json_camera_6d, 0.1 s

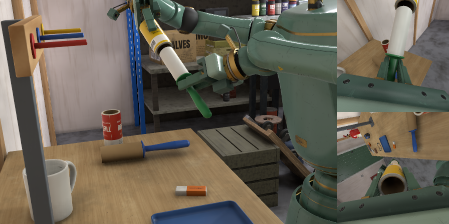R -42 -202 1020, 27 78 -56, 0 58 81, 49. L 44 -62 922, -76 29 58, 64 15 75, 20. Camera 1207, -5 -96 -29
{"right": {"position": [-0.042, -0.202, 1.020], "rotation": [-0.962, 0.221, -0.158, 0.000, 0.584, 0.812], "gripper": 0.049}, "left": {"position": [0.044, -0.062, 0.922], "rotation": [-0.126, -0.946, 0.299, 0.638, 0.154, 0.754], "gripper": 0.020}}

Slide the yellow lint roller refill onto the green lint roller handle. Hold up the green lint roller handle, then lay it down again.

{"right": {"position": [-0.038, -0.193, 1.014], "rotation": [-0.963, 0.219, -0.158, 0.000, 0.585, 0.811], "gripper": 0.039}, "left": {"position": [0.044, -0.062, 0.922], "rotation": [-0.125, -0.946, 0.299, 0.638, 0.154, 0.755], "gripper": 0.000}}
